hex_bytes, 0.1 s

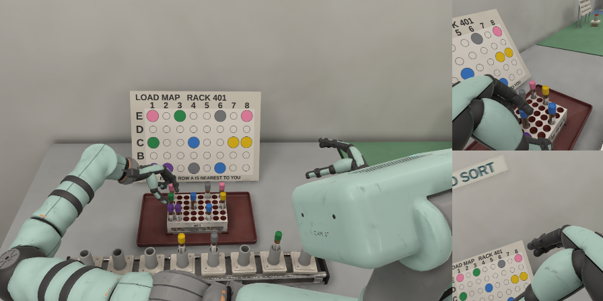R 211 491 604, -82 37 44, 41 -16 90, 81, tips 13 -10 103, 18 89 104, 3 90 105. L -110 695 686, 55 79 -27, -44 0 -90, 22, tips 13 -15 105, 13 -63 106, 5 -36 62. Camera 883, 3 62 78, 100 -5 0

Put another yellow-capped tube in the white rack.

8027FC8018008008000008008008008008008008008008008938CE86683E800792B6A800800800800800800800800800
